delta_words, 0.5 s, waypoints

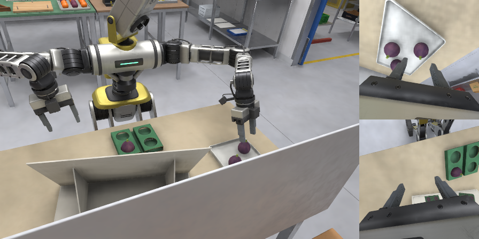R -340 563 685, 15 98 8, 90 -17 41, 78. L 297 621 745, 24 94 -24, 71 0 70, 59. Base. Camera 712, 4 61 79, 100 -7 0

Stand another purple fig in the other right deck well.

R near 1 tipnear 1 tipleft 1 L left 1 down 16 tipaway 0 close 6
